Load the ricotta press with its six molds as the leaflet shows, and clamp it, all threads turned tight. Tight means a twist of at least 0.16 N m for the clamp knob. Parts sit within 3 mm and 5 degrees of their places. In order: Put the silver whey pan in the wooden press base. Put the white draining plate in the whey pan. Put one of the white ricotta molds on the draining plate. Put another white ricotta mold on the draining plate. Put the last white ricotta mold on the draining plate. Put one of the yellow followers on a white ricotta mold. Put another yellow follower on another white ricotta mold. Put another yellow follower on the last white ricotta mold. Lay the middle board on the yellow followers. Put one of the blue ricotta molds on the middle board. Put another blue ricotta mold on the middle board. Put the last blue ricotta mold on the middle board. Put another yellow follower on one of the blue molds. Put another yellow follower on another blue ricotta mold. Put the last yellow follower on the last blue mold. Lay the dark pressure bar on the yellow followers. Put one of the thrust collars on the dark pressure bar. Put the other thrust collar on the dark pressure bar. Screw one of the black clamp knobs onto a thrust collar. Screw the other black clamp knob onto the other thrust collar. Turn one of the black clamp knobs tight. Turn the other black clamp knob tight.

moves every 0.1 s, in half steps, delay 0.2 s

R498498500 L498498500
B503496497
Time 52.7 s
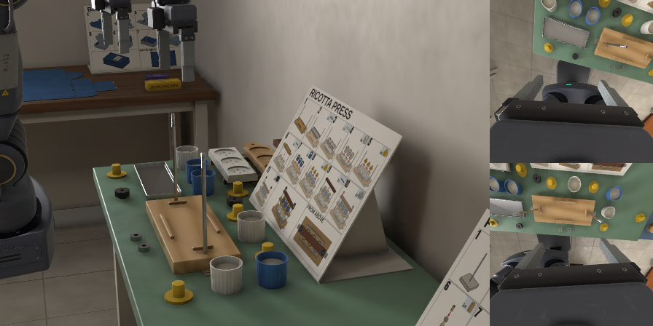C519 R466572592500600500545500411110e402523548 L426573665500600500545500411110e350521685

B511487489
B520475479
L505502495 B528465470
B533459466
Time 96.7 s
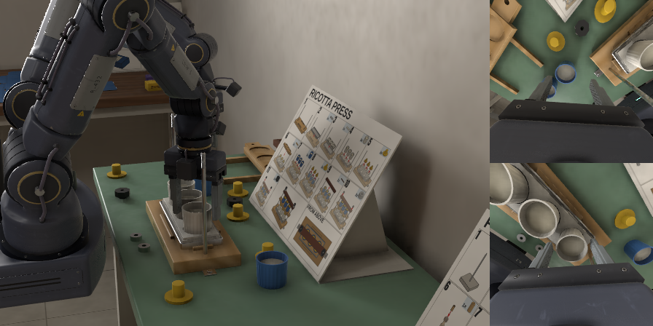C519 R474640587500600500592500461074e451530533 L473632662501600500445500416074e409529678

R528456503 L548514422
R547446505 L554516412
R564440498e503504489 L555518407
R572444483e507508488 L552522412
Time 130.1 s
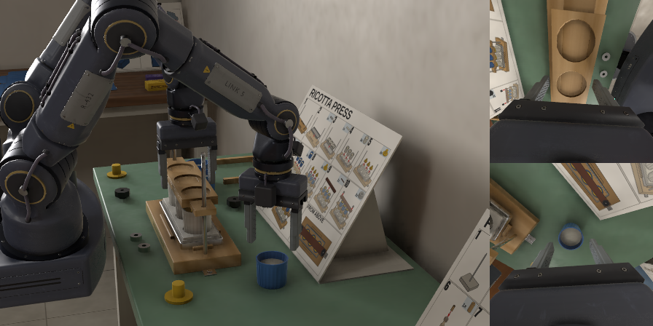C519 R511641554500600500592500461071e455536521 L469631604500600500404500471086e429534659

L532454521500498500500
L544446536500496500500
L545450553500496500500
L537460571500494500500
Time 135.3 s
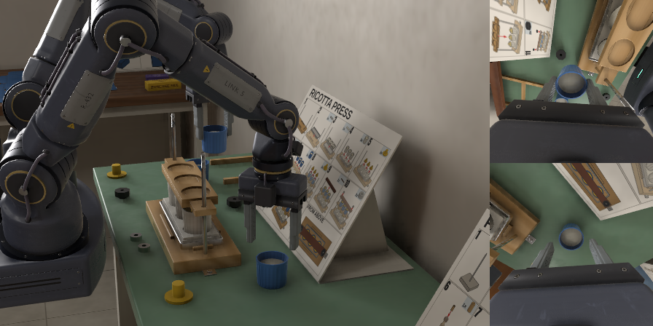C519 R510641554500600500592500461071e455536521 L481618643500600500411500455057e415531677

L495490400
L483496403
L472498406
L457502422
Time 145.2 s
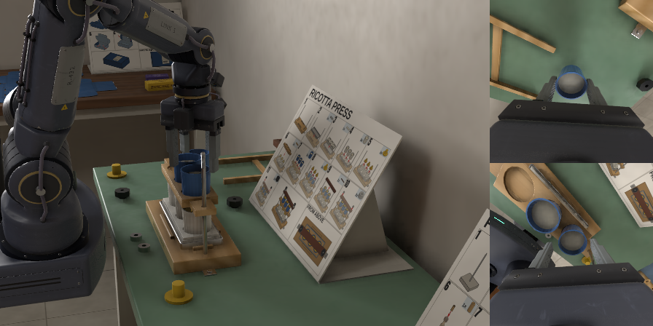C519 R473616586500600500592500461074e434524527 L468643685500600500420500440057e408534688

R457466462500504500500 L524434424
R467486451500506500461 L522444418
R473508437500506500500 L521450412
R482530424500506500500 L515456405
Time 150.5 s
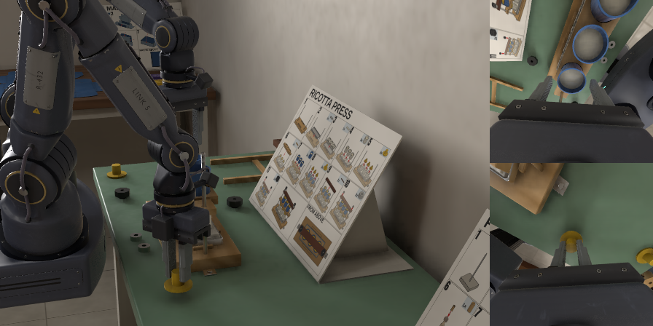C519 R469648541500600500584500445020e432525521 L464616622500600500420500440074e410526668

R469420564 L481500577500494500500
R468422574 L471512594500490500500
R469430580 L462522603500488500461
R472436586 L458528602500486500500
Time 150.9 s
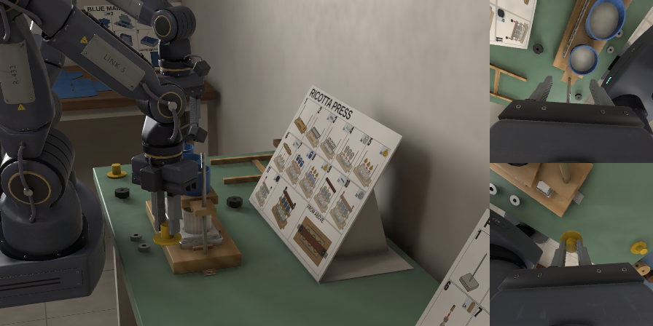C519 R464630551501600500584499445020e412522521 L461614635500600500421500438074e402524672

R477442588 L455530596500486500500
R480446592 L451532591502486500500
R488448596 L445534591502486501500
R494452599 L442536587502486501500
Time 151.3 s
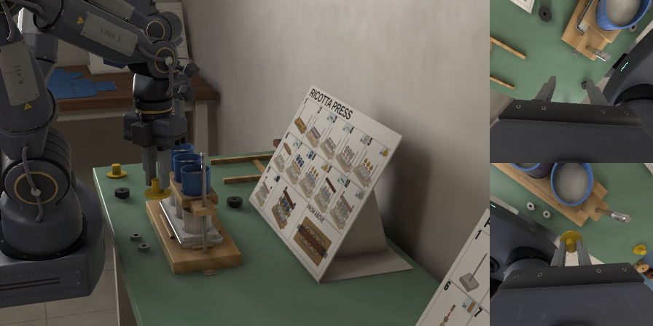C519 R458617570501600500584499445020e408523520 L452620657500600499428499430053e388523676

R505460598 L437538584500486500500
R515472591 L434536579500486500500
R529486579 L429538578502484500500
R541500564 L426540575502486500500
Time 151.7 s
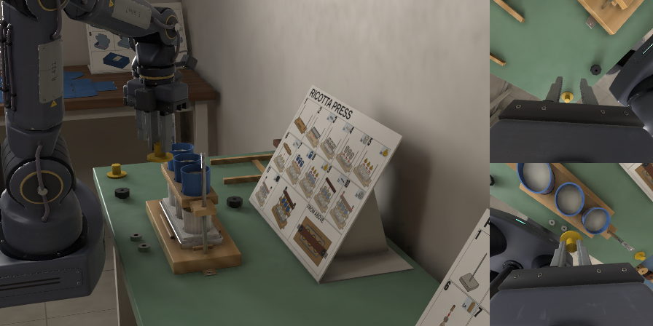C519 R458607591500600500584500445020e423523523 L439628675500600499436499423035e378523675

R543512545 L424538567502488500500
R538516525 L428538558500492500500
R525512510 L437534545500494500500
R511504503 L456528528
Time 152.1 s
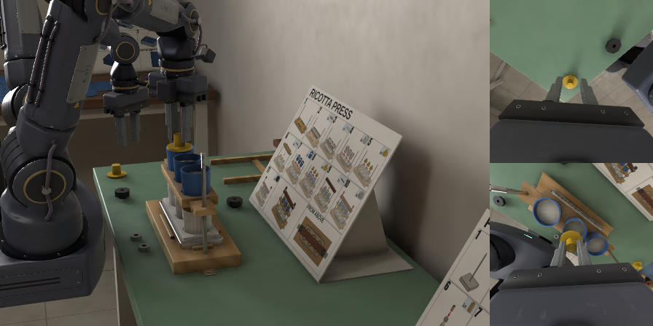C519 R467608603500600500584500445020e440525533 L424637691500600500444500417035e372523673

L474518513502500501500
L488508503
R497500497
hold
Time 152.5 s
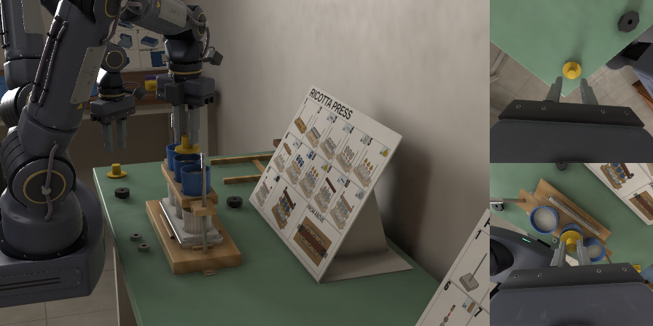C519 R469609604500600500584500445020e443526535 L416643696500600500445500416035e373523673

hold
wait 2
R497498497
L500498498
hold
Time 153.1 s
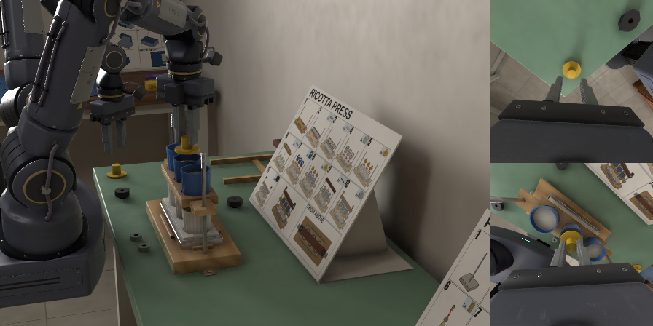C519 R469609604500600500584500445020e443526535 L416643696500600500445500416035e373523674

hold
R500500498
L500502498
R498508499 L498514499
R498518499 L497526497
R498526500 L497540497
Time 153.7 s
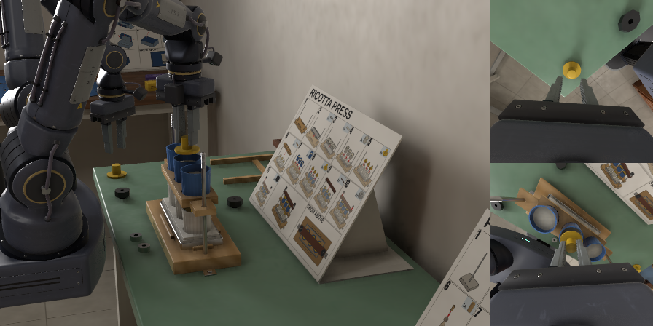C519 R469609604500600500584500445020e443526534 L416643696500600500445500416035e373523674

R500526500 L499550496
R500520498 L500544498
R500514498 L498530499
R498508499 L498514499
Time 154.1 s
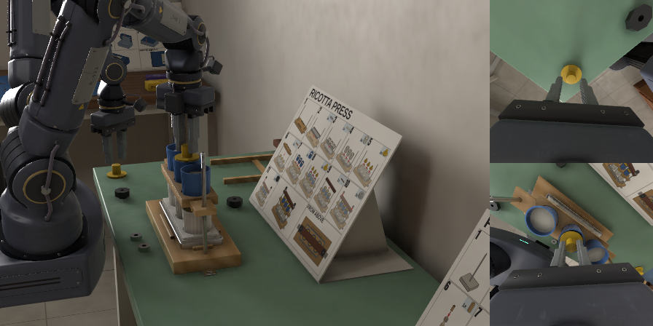C519 R469614604500600500584500445020e445526536 L416651696500600500445500416035e381525680

hold
hold
L498498499500500498475
hold
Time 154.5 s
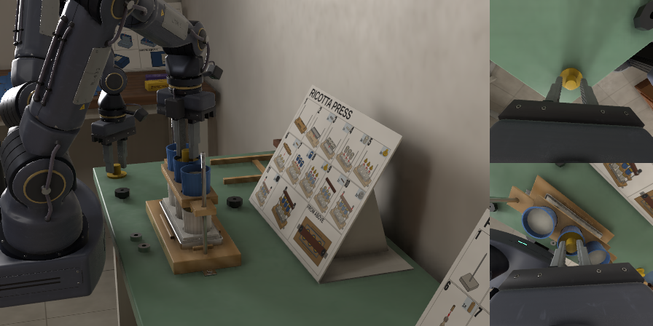C519 R469616604500600500584500445020e446526536 L416656696500600500445500416035e385526683

L498498499500500500500
L500498500
L500500500
hold
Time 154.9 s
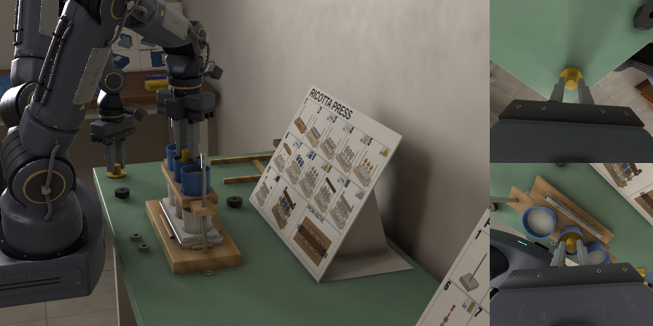C519 R469616604500600500584500445020e446526536 L415656696500600500445500416021e384526683

hold
hold
R498500499500500500518
hold
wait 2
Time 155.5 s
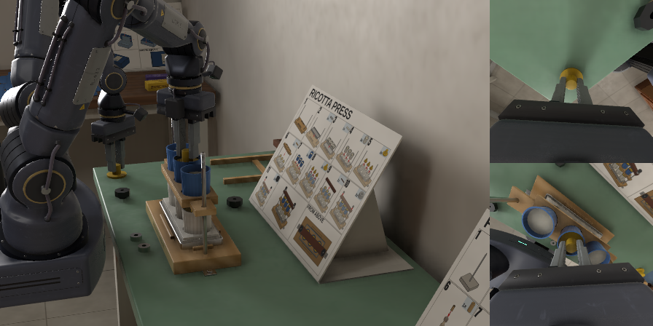C519 R469616604500600500584500445020e446526536 L416656696500600500445500416021e385526683

hold
hold
R498490499 L498490499
R500474498 L499474496
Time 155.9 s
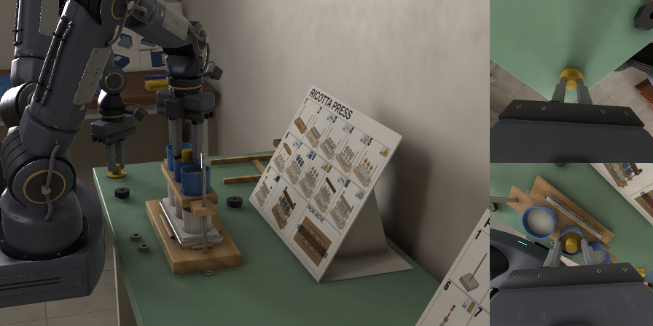C519 R469616604500600500584500445038e446526536 L416656696500600500445500416021e385526683

R496466491 L499450494
R491468480 L499426488
R483478457 L502414475
R476490430500502500500 L508406459
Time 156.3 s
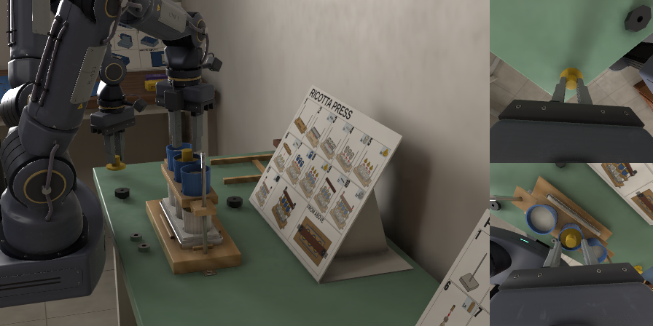C519 R469611603500600500584500445038e443526535 L416648695500600500445500416021e379524678

R473502410 L510412444
R476510399500504500500 L515422430
R481518393500506500497 L521430420
R488524389498506500500 L527438412
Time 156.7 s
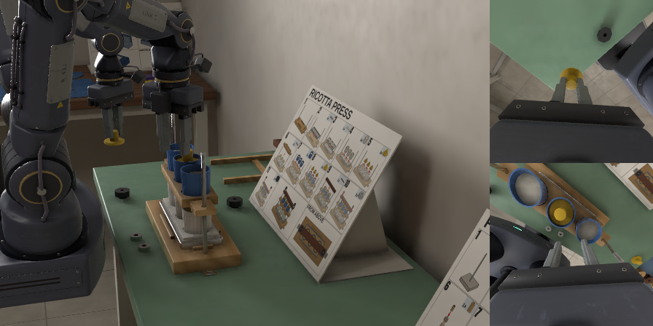C519 R464610587501600500583500444038e429523526 L417629686500600500445500416021e361522665

R497526393498504500500 L530450410
R504528394498504500500 L536456406
R512530394498506500500 L540462405
R521530396500506498500 L542466405
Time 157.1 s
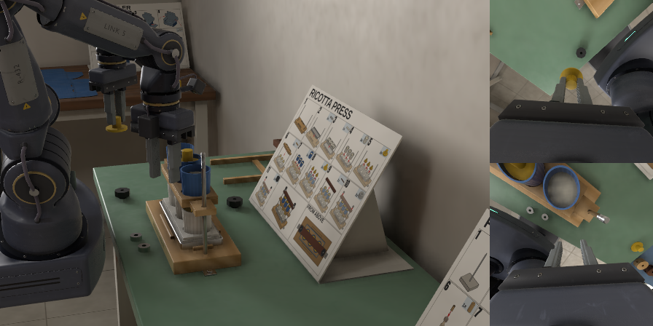C519 R462615564500600501581500441035e409523520 L423616667500600501445501416021e352525663

R527532398498506499500 L546468406
R534534398498506500500 L550472405
R541534403498504500500 L555476407
R547534403498504500500 L560480410
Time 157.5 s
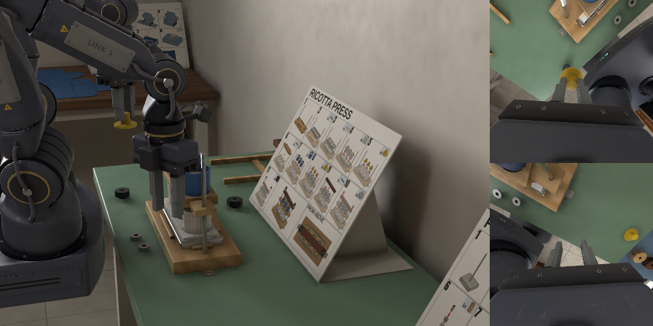C519 R467622542500600501578500437035e402523522 L433609647500600501445501416021e361524670

R554534406498506499500 L567486415
R560534412498506499500 L571492424e626512509
R565534417498506500500 L573502440
R572536419 L574512458
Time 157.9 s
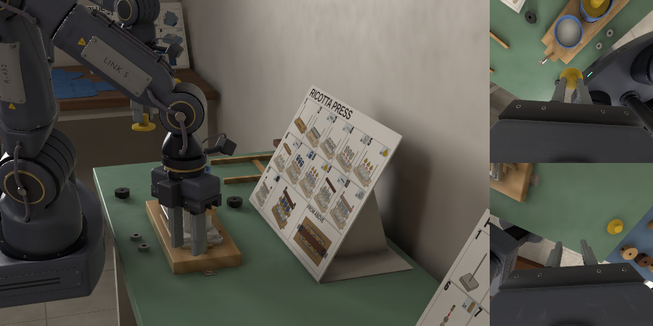C519 R477630521500600501575500434035e414522522 L446605628500600500445500416021e385523675

R572536428498504499500 L563518480
R570534436 L547518496
R560530452500502498500 L528514505
R543524468e548528479
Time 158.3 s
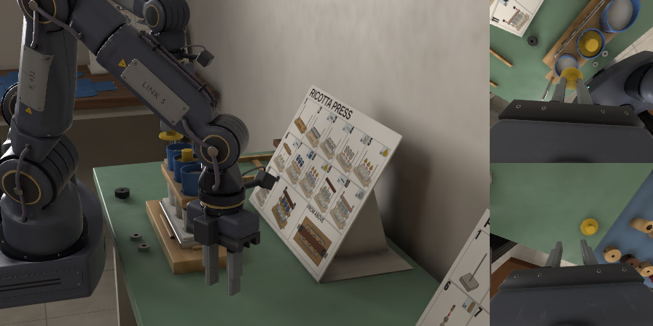C519 R492638505499600500573501432035e433527519 L461608621500600500445500416021e406527674

R527516483
hold
hold
hold
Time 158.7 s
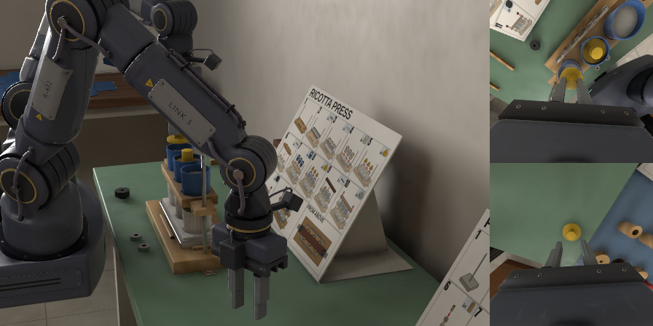C519 R501643498500600500573501432035e444532515 L464609621500600500445500416021e410528674

hold
hold
hold
R499498504 L497498503
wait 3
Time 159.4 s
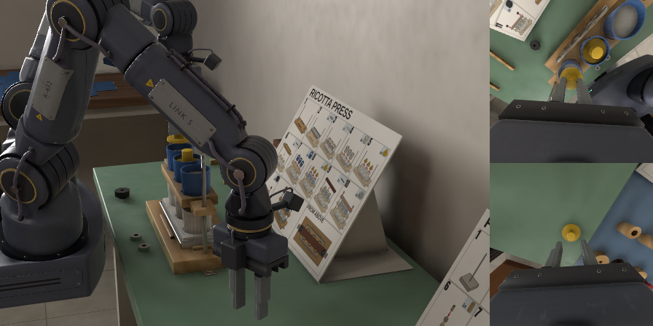C519 R501643499500600500573500432035e444532516 L463609621500600500445500416021e409528674

R498512500 L499510502
R498528500 L500520502
R499542502 L500526500
R499548502 L498526500
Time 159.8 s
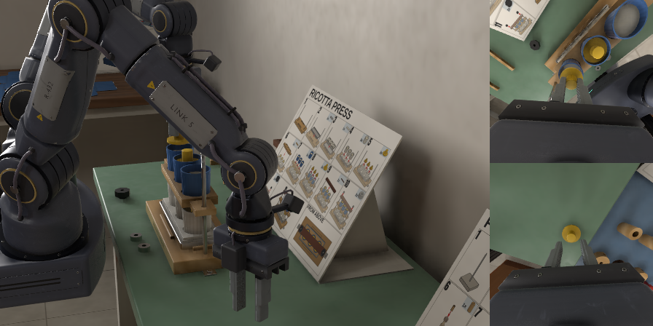C519 R501645499500600500573500432035e445533515 L464610621500600500445500416021e410528674

R498542500 L496522501
R498530500 L496516501
R496514501
hold
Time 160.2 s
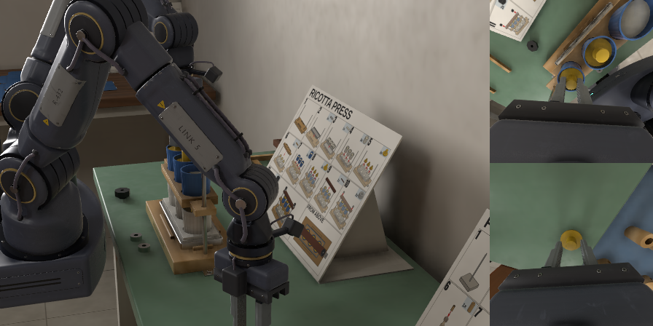C519 R501654499500600500573500432035e450537514 L464616621500600500445500416021e412529674

hold
R498498500500502500475
hold
hold
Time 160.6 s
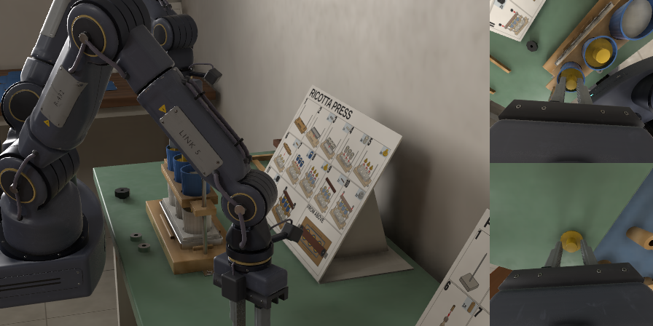C519 R501655499500600500573500432035e451537513 L464616621500600500445500416021e412529674

hold
hold
hold
hold
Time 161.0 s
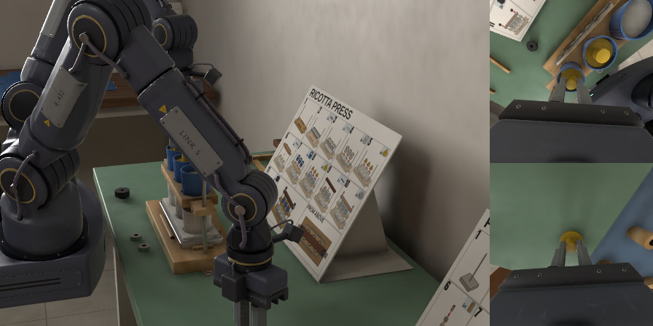C519 R501656499500600500572500431021e451538513 L464616621500600500445500416021e412529674

hold
L499500502500500500518
hold
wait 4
R499492502 L496492501
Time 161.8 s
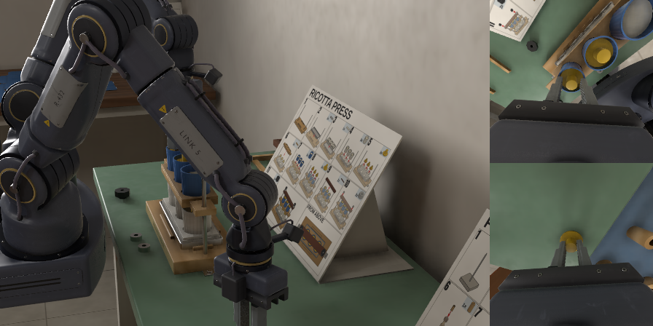C519 R501656499500600500572500431020e451538513 L464616621500600500445500416039e413529674

R495482505 L496476501
R486470516 L503464503
R475462531 L517462510
R465456548 L537462522500504500500
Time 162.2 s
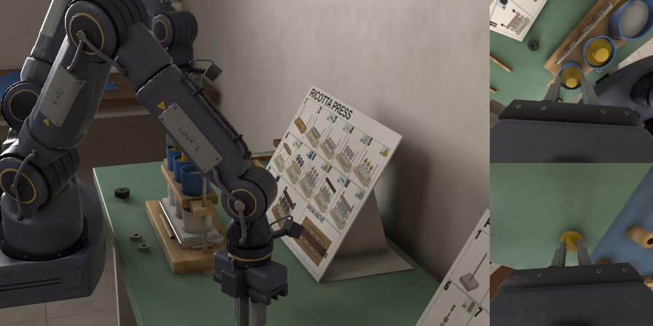C519 R500653500500600500572500431020e450537514 L464613621500600500445500416039e412528674

R455448565 L554458540500506500500
R449444575 L561464559500510500500
R448444579 L565476574500516500500
R449444583 L565492584500520500540e526524528
